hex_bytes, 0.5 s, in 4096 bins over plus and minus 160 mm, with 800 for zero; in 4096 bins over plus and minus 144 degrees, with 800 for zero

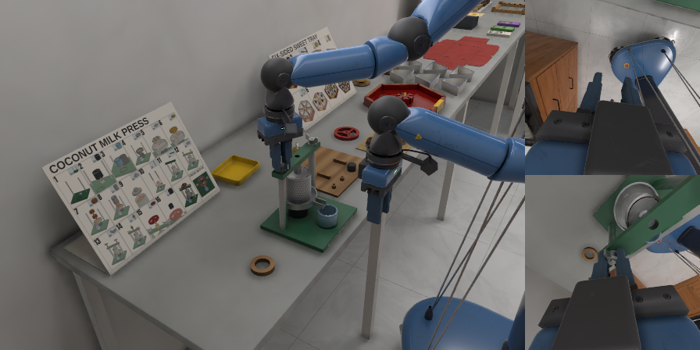R 14 576 957, 0 100 0, 91 0 42, 16. L 213 606 789, 0 100 0, 57 0 82, 34. Base. Camera 788, -3 54 84, 100 6 0

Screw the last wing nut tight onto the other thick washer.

8087FC8017FE7FFA0EEA4800800800800800800A2C800800800
